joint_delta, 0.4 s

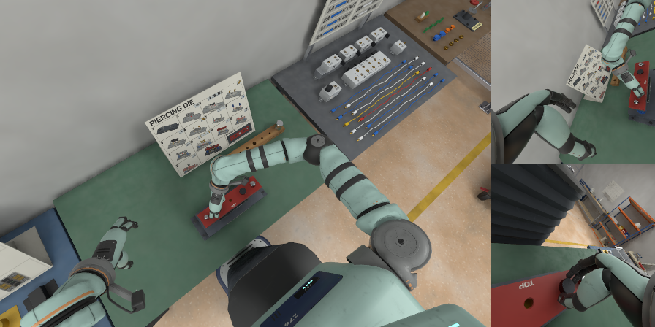R joints 68 31 -82 82 130 -68 -55, 383 3 990, 0 0 -100, -55 83 0, 26, tips 14 20 104, 20 59 105, 6 58 106. L joints 74 92 -50 131 114 -76 54, 381 224 1290, 0 0 -100, -87 50 0, 66, tips 12 0 104, 20 -79 105, 5 -79 105. Torso joints 415. Base. Camera 244 64 1844, 24 -27 -93, -60 -80 8

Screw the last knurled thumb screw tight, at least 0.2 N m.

R549349493291666124229506t500497500i500502500m500504500 L498502500503498502500499t500500500i500500500m500499500 T501 B500500500
